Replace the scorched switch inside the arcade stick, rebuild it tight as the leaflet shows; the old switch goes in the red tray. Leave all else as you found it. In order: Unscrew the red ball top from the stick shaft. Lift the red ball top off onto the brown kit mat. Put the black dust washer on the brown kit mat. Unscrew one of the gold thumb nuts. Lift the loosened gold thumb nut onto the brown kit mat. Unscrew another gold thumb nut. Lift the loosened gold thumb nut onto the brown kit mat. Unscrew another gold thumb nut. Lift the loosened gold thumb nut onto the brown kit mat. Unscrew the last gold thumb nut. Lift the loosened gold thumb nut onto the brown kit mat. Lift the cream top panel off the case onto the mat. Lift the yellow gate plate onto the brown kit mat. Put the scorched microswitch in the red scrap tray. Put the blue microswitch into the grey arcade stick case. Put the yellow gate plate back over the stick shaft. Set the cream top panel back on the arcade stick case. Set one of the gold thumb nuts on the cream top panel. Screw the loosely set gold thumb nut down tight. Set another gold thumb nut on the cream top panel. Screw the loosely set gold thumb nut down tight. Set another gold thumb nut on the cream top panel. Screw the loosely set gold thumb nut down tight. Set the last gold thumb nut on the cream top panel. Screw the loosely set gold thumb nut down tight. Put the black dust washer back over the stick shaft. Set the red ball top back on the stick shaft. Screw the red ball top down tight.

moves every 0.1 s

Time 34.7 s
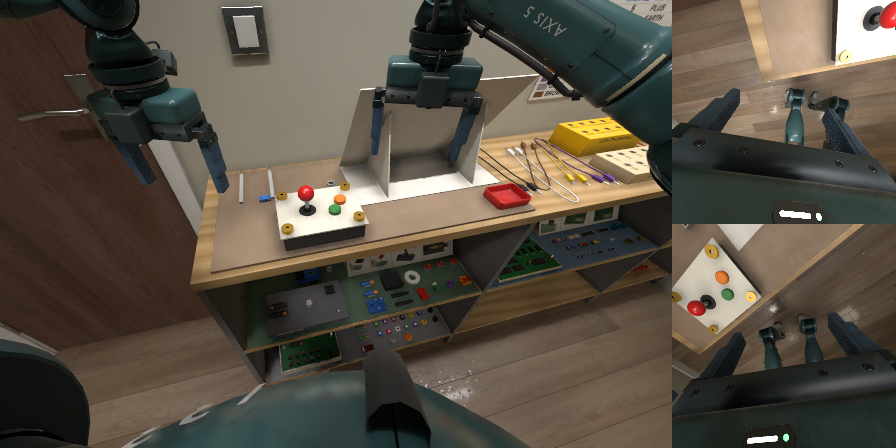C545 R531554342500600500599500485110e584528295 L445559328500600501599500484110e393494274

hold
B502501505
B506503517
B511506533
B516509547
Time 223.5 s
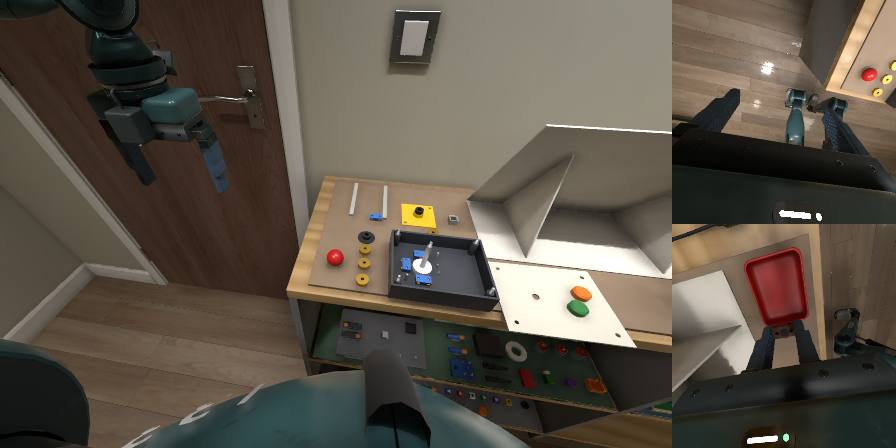C545 R662595304499600500485500401027e636537234 L445559328500600501599500484110e393494274

R523513497
R510508500
R503503500
R500500500
hold
R500501500
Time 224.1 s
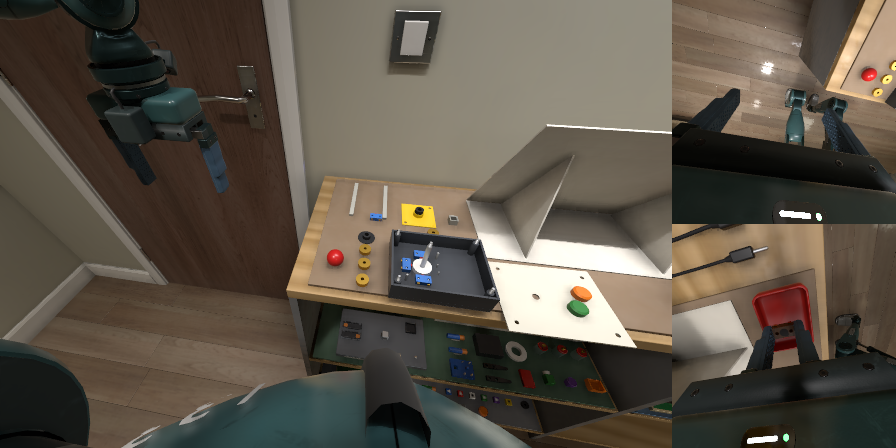C545 R668599303500600500485500401027e635537236 L445559328500600501599500484110e393494274

R500509499
R501517497
R501518497
R500513499
R500507500
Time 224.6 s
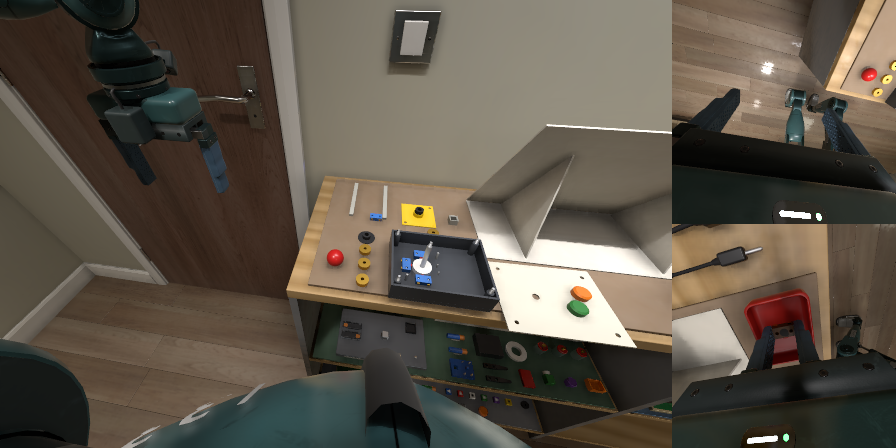C545 R669606302500600500485500401027e636539236 L445559328500600501599500484110e393494274

R500502500500500500515
R500501500500500500508
hold
hold
R500500500
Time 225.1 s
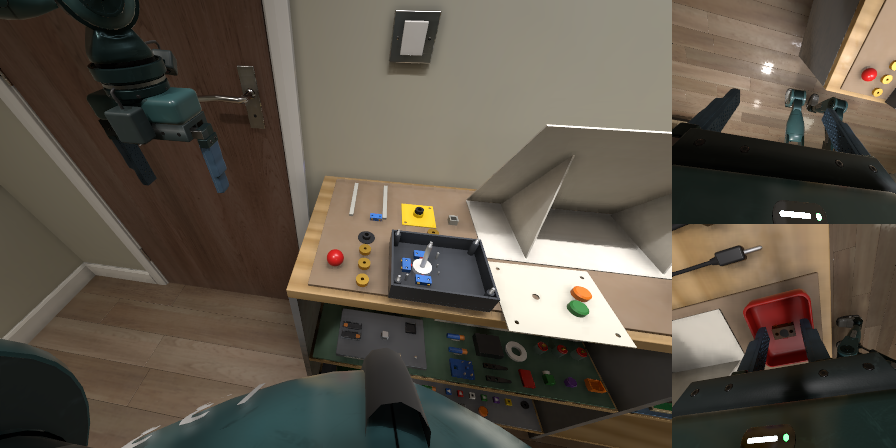C545 R669607303500600500485500401042e636539236 L445559328500600501599500484110e393494274

hold
hold
hold
hold
hold
R499486500
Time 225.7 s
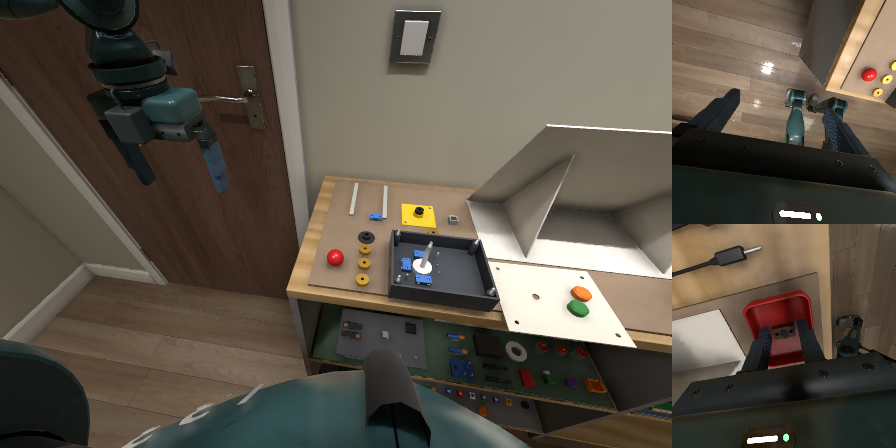C545 R668606302500600500485500401035e635539236 L445559328500600501599500484110e393494274

R495473501500501500505
R477473501500506500500
R456481501500511500500
R444488501500515500497
R439493501500517500500
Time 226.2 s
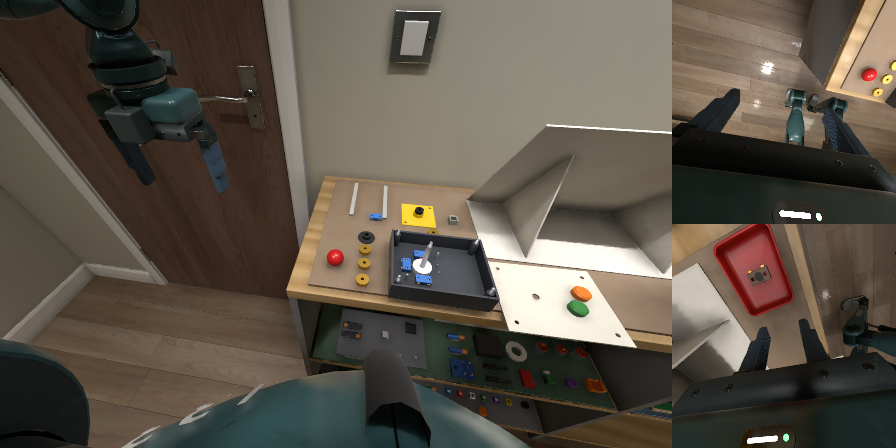C545 R649595303500600500468501405037e636538229 L445559328500600501599500484110e393494274

R437496501500517500500
R436496501499517501500e499496500
R436496501499517501500e499493508
R437495502500517501500
R437496504500517501500
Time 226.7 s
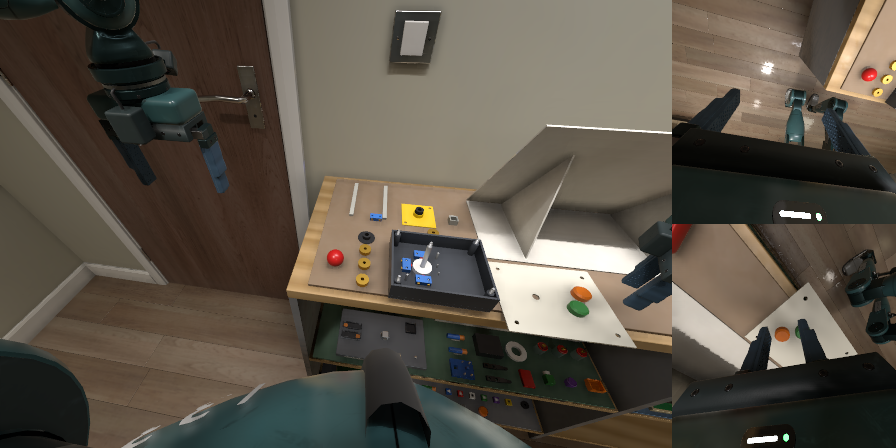C545 R614592304501600501439501421037e636536230 L445559328500600501599500484110e393494274

R437496508500517501500
R439496514499518501500
R441495520499518501500e487485546
R444496526500518500500e481484551
R447495532500518500500e475486553
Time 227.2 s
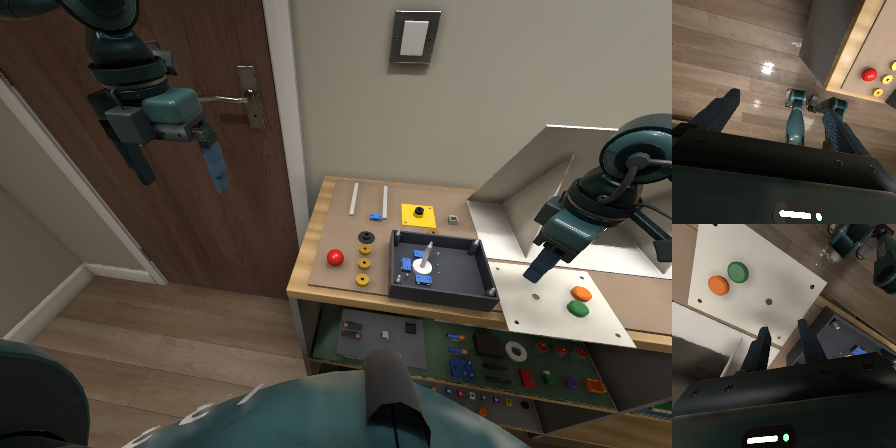C545 R584590312501600500418501443037e630530252 L445559328500600501599500484110e393494274

R450495537500517501500e470488552
R453495540500517500500
R454496542501517500500
R454496542501517500500
R454495542501516500500
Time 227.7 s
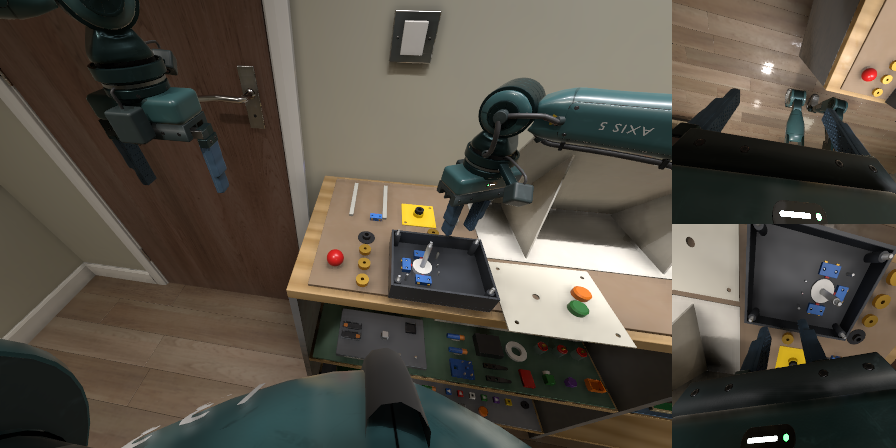C545 R555587336501600500403500475037e609525280 L445559328500600501599500484110e393494274

R454496543501516500500
R454496543500517500500
R455496543501517500500
R459499539501515500500
R463502536501514500500
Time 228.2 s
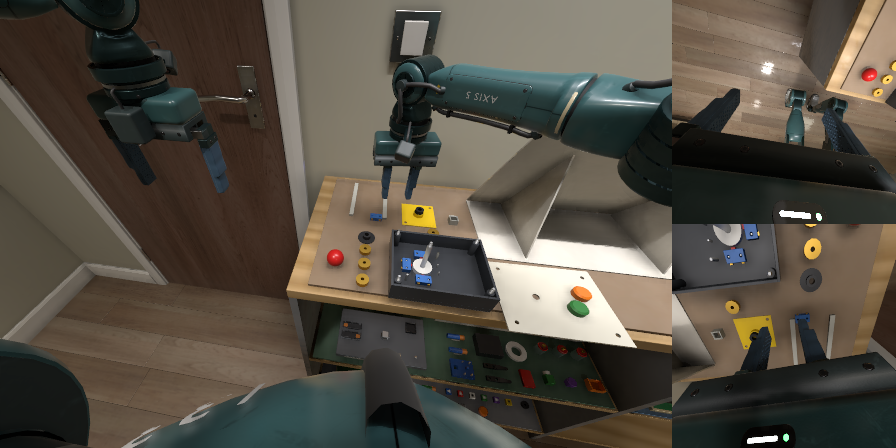C545 R532585356500600499400500503037e578527297 L445559328500600501599500484110e393494274

R473515526501510500500
R487532514501505500500
R498538506
R501534502
R500521501
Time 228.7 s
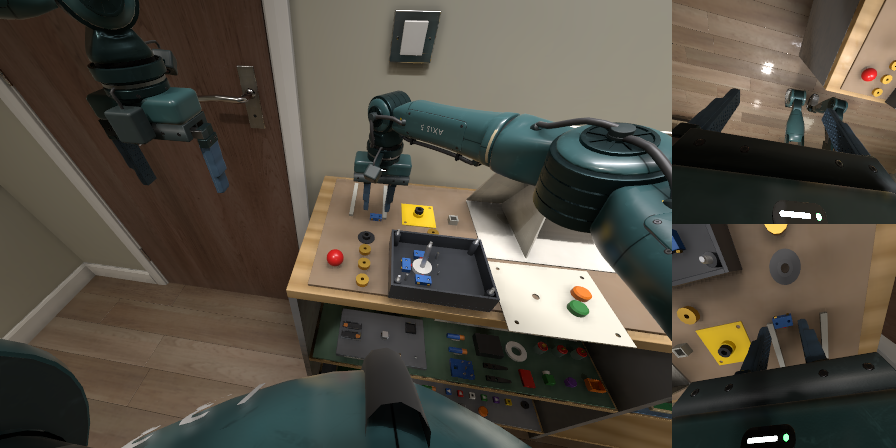C545 R524600363500600499401500513037e564537300 L445559328500600501599500484110e393494274

hold
R501501500
hold
hold
hold
R501505500
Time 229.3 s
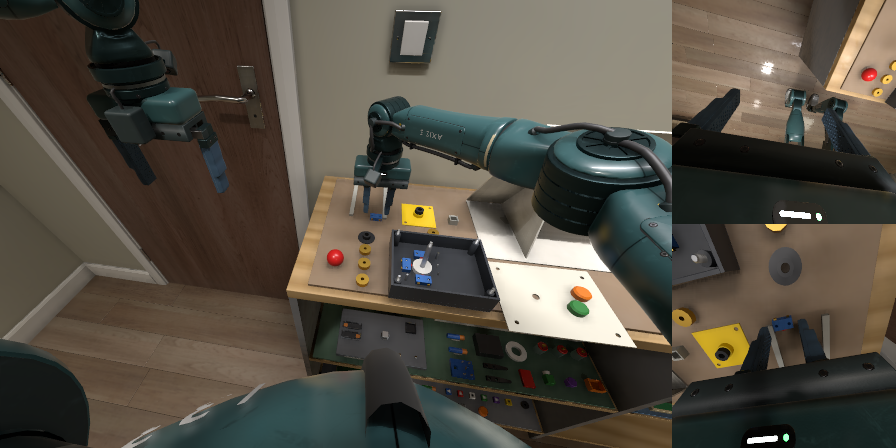C545 R524602363500600500401500513037e564538300 L445559328500600501599500484110e393494274

R501511499
R501511499
R501507500
R500503500
hold
hold
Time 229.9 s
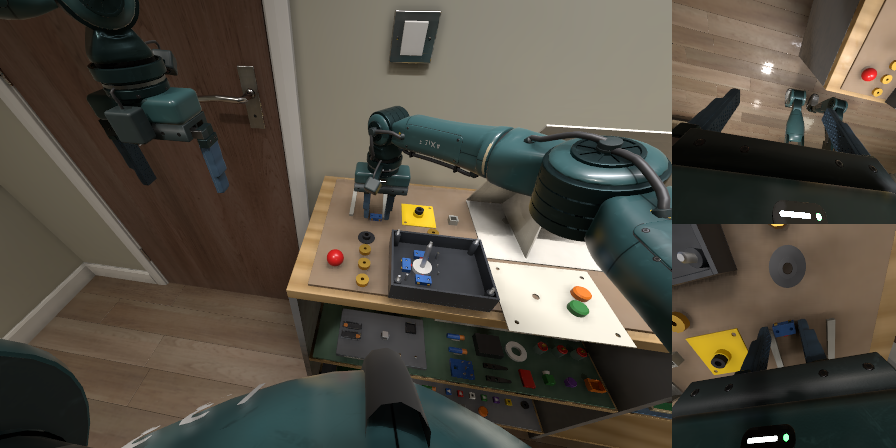C545 R524606363500600500401500513037e564540300 L445559328500600501599500484110e393494274

R500501500500500500486
hold
hold
hold
hold
R499501500500500500494
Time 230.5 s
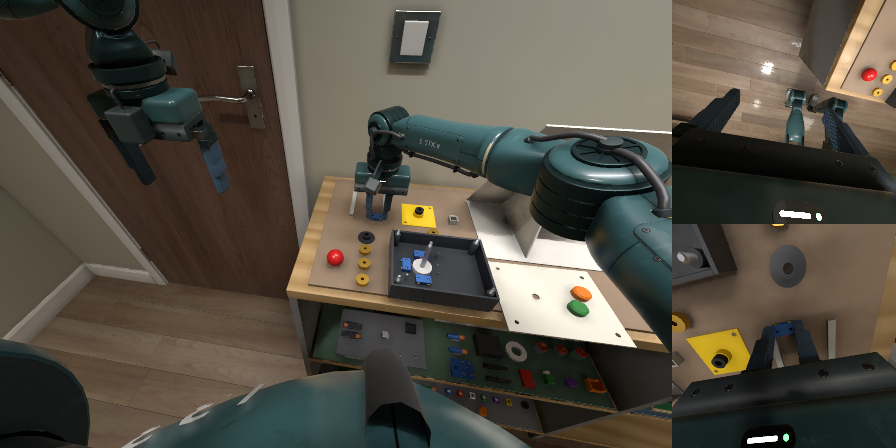C545 R525606363500600500401500513027e564540300 L445559328500600501599500484110e393494274

hold
hold
R500501500500500501500
hold
hold
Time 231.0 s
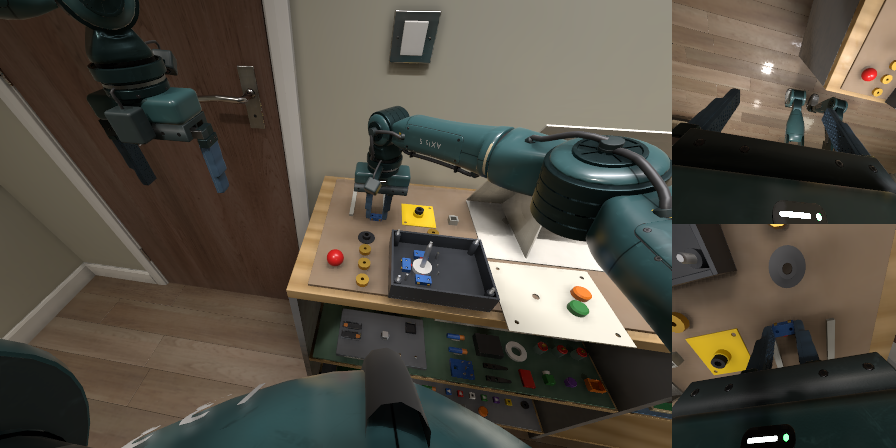C545 R524606363500600500401500513027e564540300 L445559328500600501599500484110e393494274

R500487500
R501473499500499500500
R505462493500493500500
R509460485500484500500
R517466473500470500500e539474490
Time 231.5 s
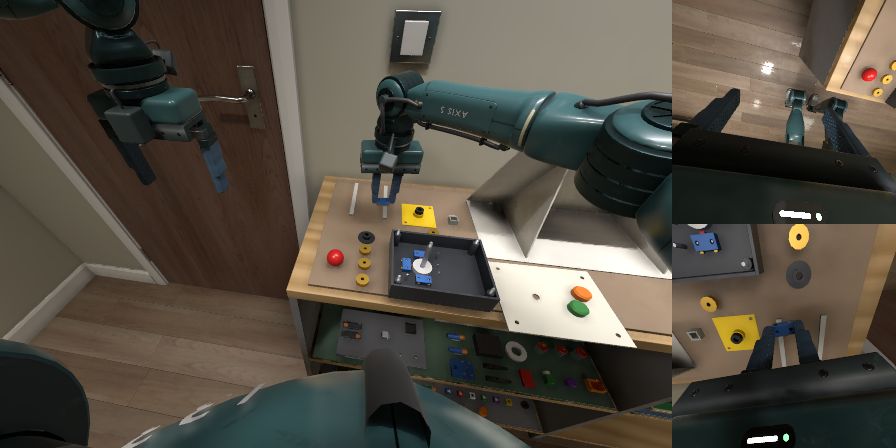C545 R527590358500600501400500494027e571531299 L445559328500600501599500484110e393494274

R525475462499457500500e550476483
R529479455499450500500e553483479
R529479452499448500500e552490475
R529480452499448500500e547492473
R529482454499449500500e543495471
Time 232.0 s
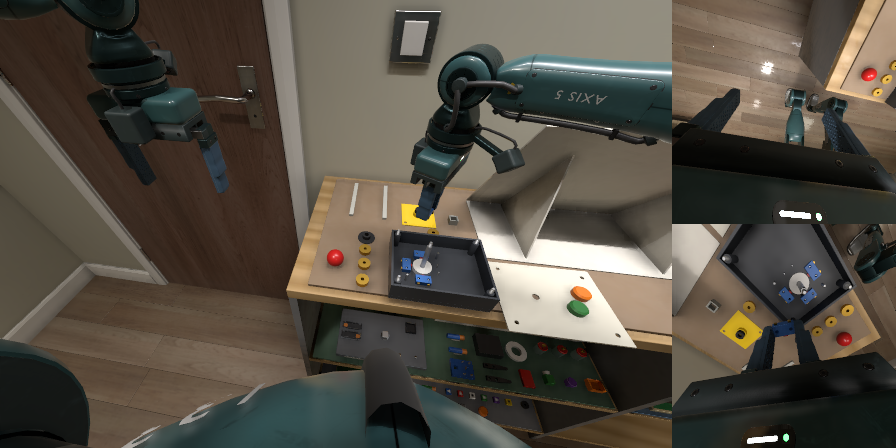C545 R543578334500600501447501415027e599523287 L445559328500600501599500484110e393494274

R524490461499456500500e534500475
R518501471499467500500e524504481
R510514484498482500500e513508491
R504523495499494500500e504509499
R501527500e501511502
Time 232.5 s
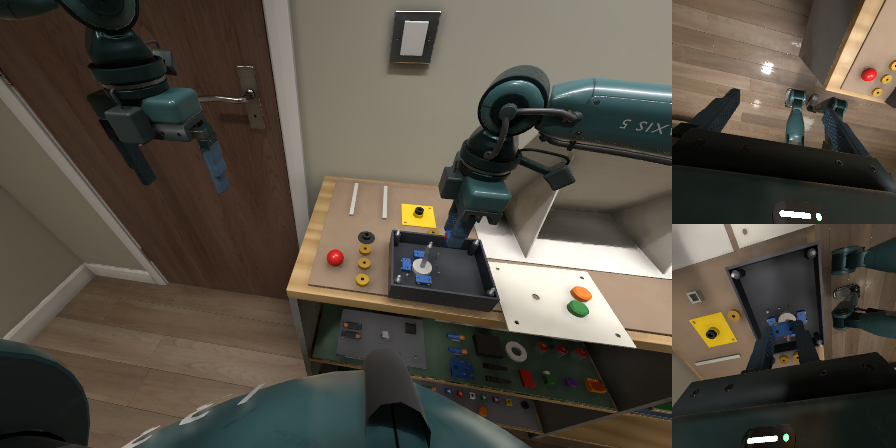C545 R550583323500600500485500401027e611525278 L445559328500600501599500484110e393494274

R500527500500500500500
R500526500
R500526500
R500525500
R500522500
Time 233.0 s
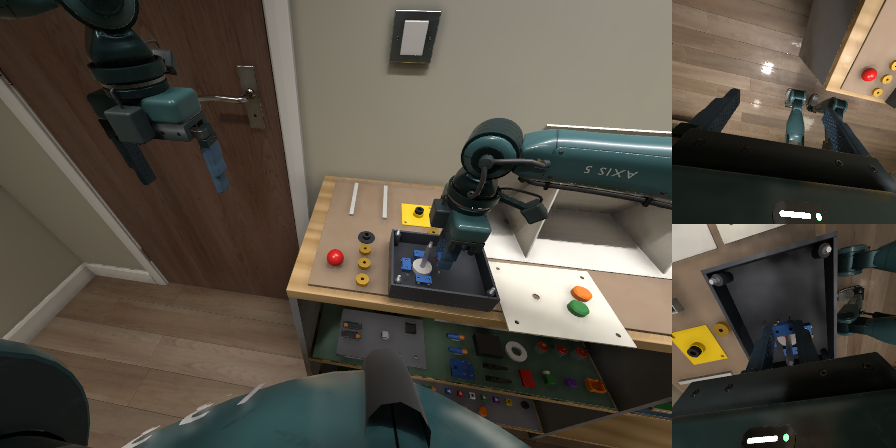C545 R550597323500600500485500401027e611532280 L445559328500600501599500484110e393494274

R500513500
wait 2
R500500500
hold
R500502500
R500504500
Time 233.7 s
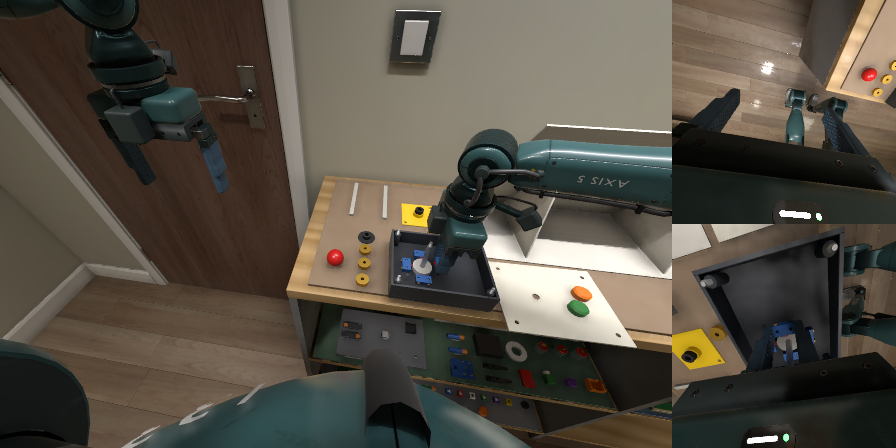C545 R550600323500600500485500401027e611533280 L445559328500600501599500484110e393494274

R500505500
R500504499
R500504499
R500504500
R500504501
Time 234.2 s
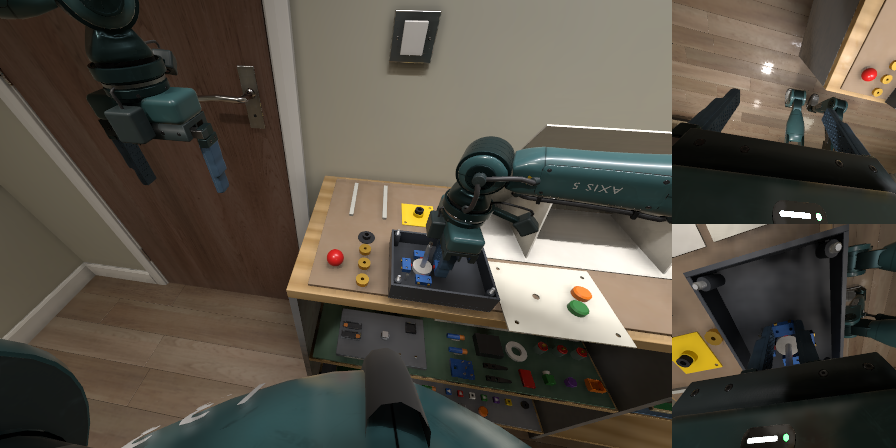C545 R550602323500600500485500401027e611535280 L445559328500600501599500484110e393494274

R500504500
R500503500
hold
hold
R500500500500500500514
R500500500500500500504
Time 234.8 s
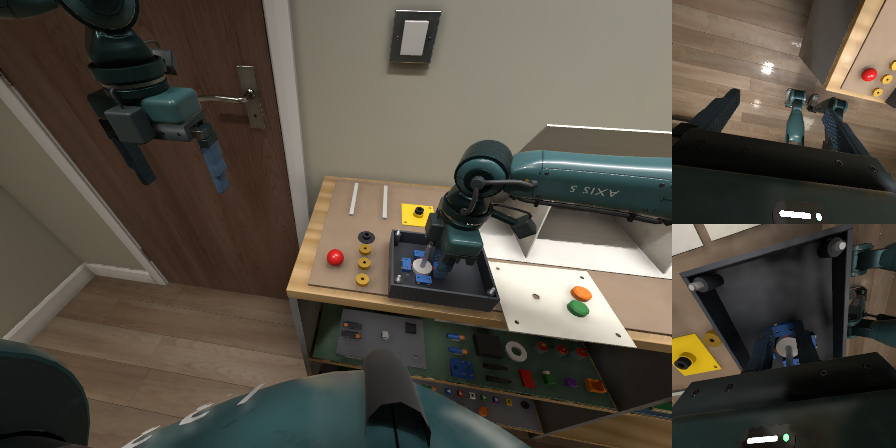C545 R550603323500600500485500401027e611535280 L445559328500600501599500484110e393494274

hold
hold
hold
hold
R500486500
R500472500
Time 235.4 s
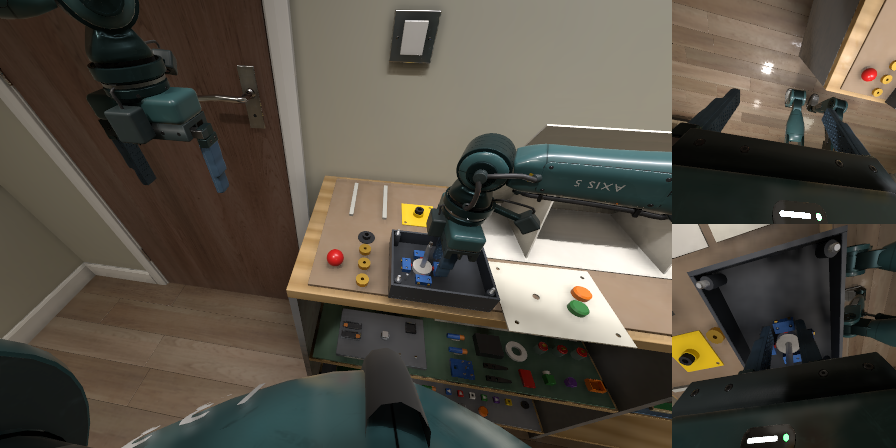C545 R550599323500600500485500401031e611534280 L445559328500600501599500484110e393494273

R500462500
R500458502e499479497
R500459508500495500500e495479500
R500466516500488500505
R501489533500477500500
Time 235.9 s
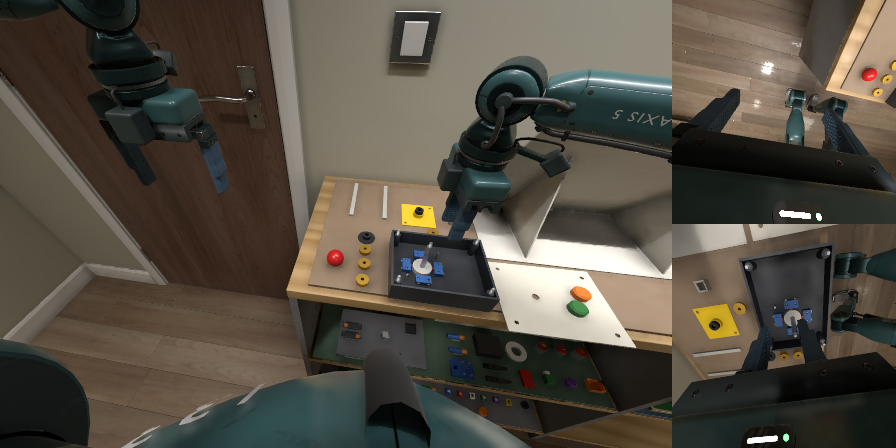C545 R550579329500600501498501400036e609525280 L445559328500600501599500484110e393494274

R501512549500466500500
R501525556500461499500
R501528557500460500500
R502529555501461500500
R502529550501464500500
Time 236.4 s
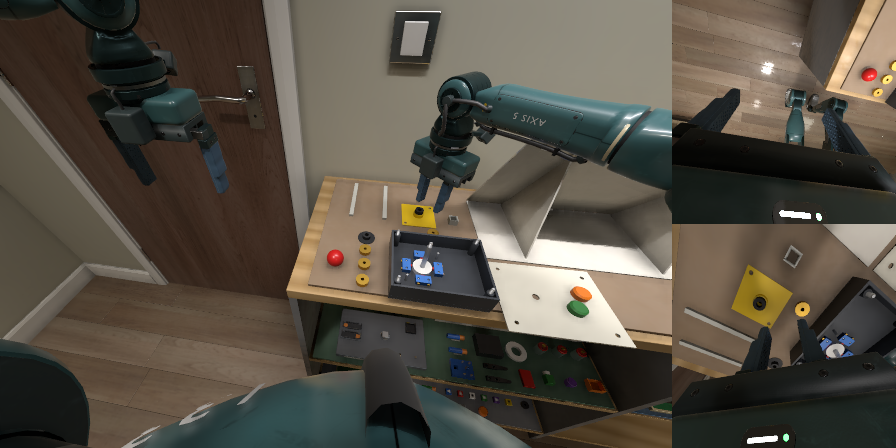C545 R550591355499600499559500420036e592534293 L445559328500600501599500484110e393494274

R501528536501474499500
R501525521502485499500
R501515509502494500500
hold
R500501501
hold
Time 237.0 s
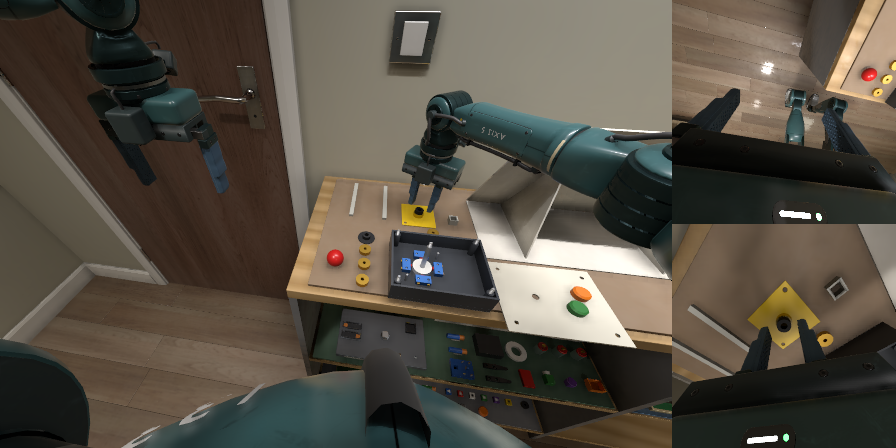C545 R550600366500600500578500438036e581540297 L445559328500600501599500484110e393494274

hold
R500506500
R500512500
R500514500
R500512500
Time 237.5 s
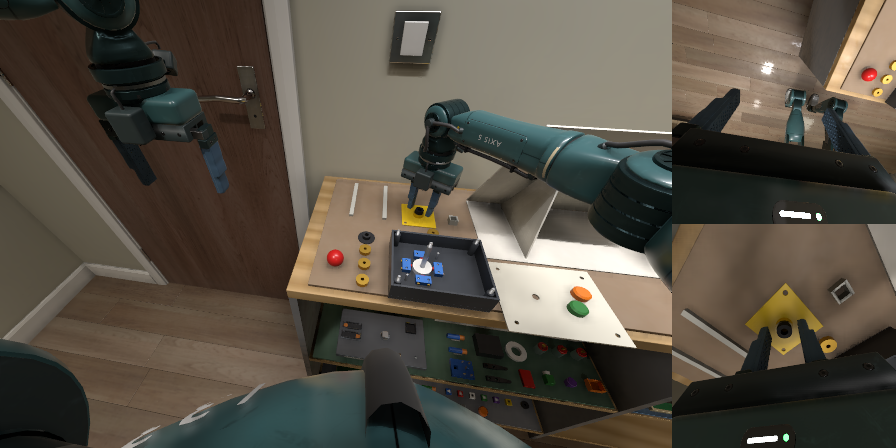C545 R551605366500600500578500438036e581543297 L445559328500600501599500484110e393494274

R500508500
R500506500
hold
hold
R500500500500499500483
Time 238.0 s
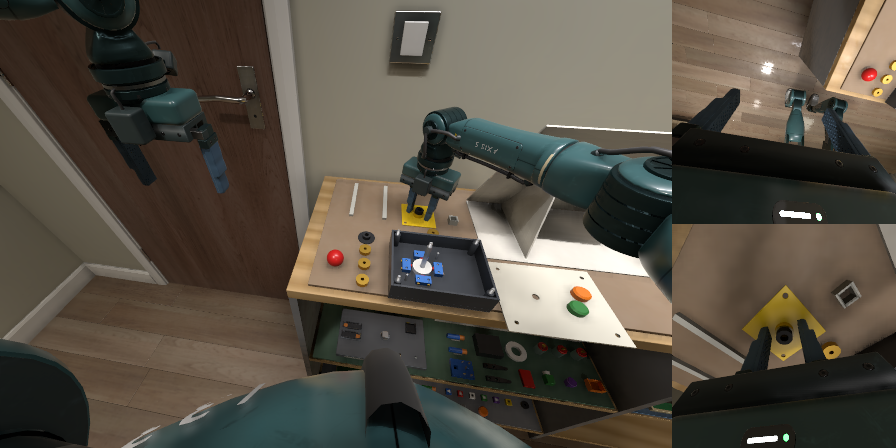C545 R551607366500600500578500438036e580544297 L445559328500600501599500484110e393494274

hold
hold
hold
hold
hold
R500487500500500500496
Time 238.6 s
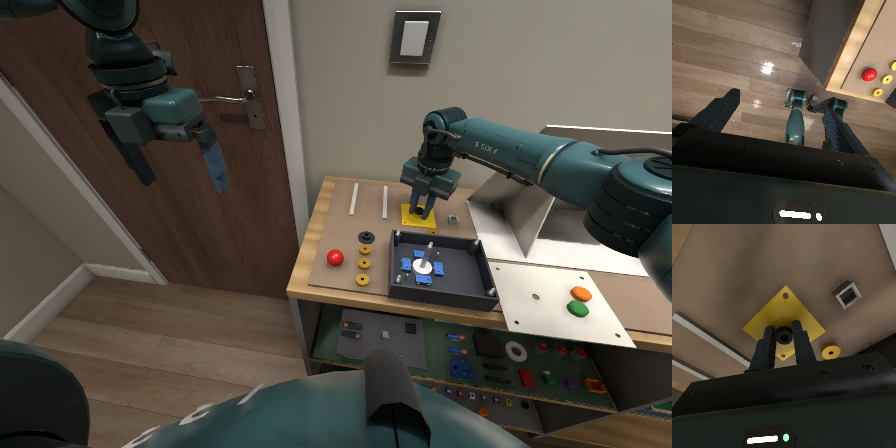C545 R551607366500600500579500439022e580544297 L445559328500600501599500484110e393494274

R499473499
R498463491
R496461480
R494465466499501500500
R491470454e533479483
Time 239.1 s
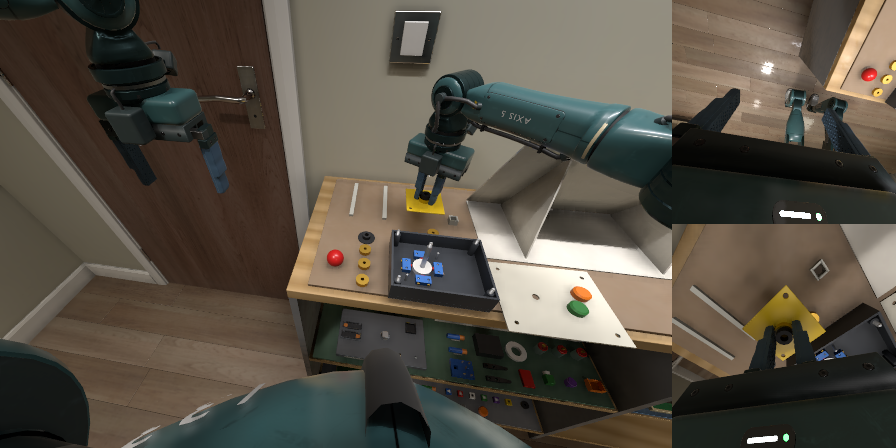C545 R549591360500600501579501438022e590534294 L445559328500600501599500484110e393494274

R490473448e531478481
R490475446
R490477447
R491481452
R493496466
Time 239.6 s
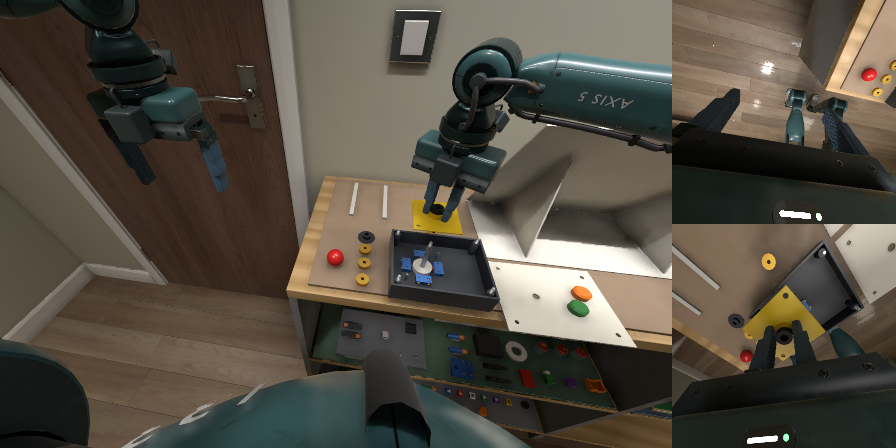C545 R544577332500600501578500438022e604524284 L445559328500600501599500484110e393494274

R496511480
R498520491
R499520498
R500512500
R500504500
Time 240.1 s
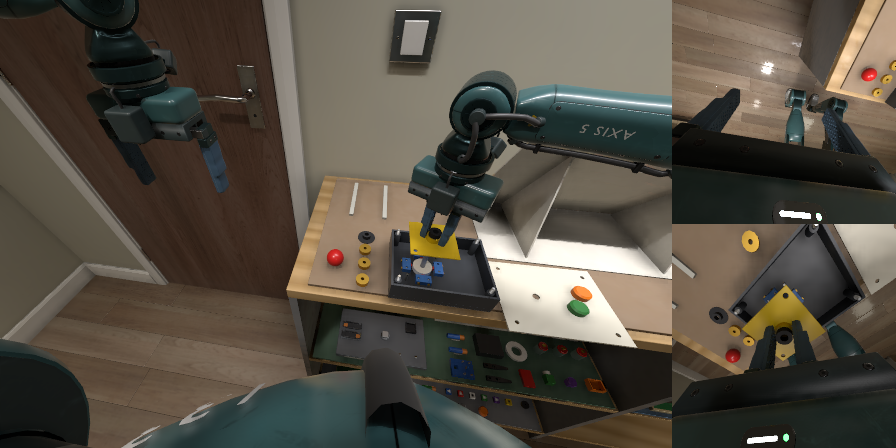C545 R543583324500600500578500438022e606528283 L445559328500600501599500484110e393494274

hold
hold
R500505501
R499511501
R499514500
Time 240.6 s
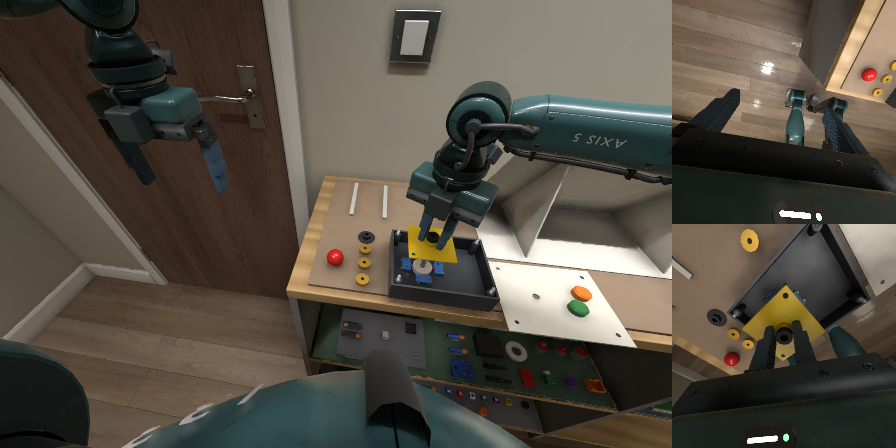C545 R543586325500600500578500438022e606529283 L445559328500600501599500484110e393494274

R500513499
R500513500
R500514500
R500514500
R500514500
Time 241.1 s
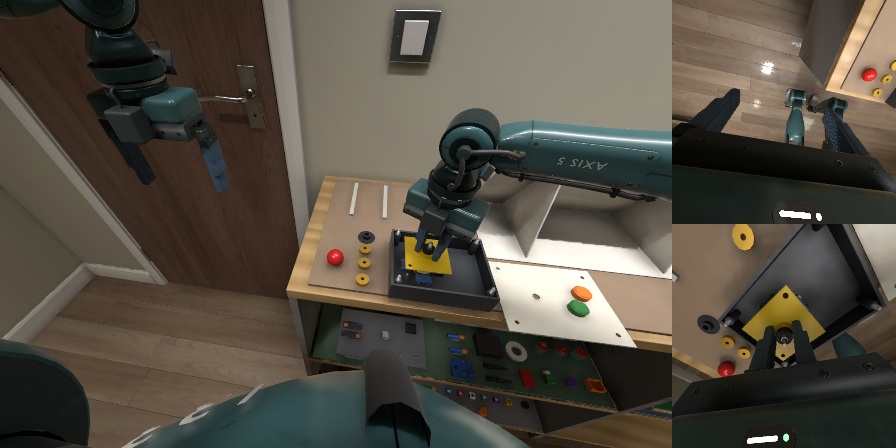C545 R543595325500600500578500438022e606533284 L445559328500600501599500484110e393494274

R500514500
R500513500
R500508500
hold
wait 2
R500501500
